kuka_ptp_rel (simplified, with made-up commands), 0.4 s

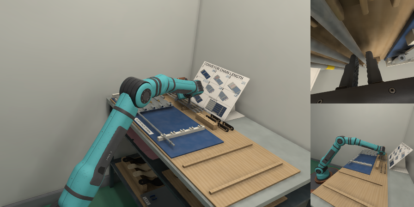R joints -43 35 71 53 64 -90, 668 793 38, -29 71 -64, -92 -39 -1, 15. Camera 266 -774 705, 14 90 -40, 99 -13 7

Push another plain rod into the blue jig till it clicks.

PTP_REL {A1 0.07, A2 -0.59, A3 -0.95, A4 -0.58, A5 1.02, A6 1.33}
GRIP(0.0)
